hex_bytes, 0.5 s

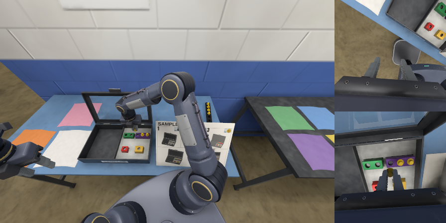R -208 615 390, 0 100 0, 100 0 -2, 12. L -434 417 104, 0 100 0, 91 0 42, 50. Base. Head -24 49. Camera 748, 0 75 66, 100 0 0

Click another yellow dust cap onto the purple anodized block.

80880A905800800800FF88008008008008008008C8800800800800800
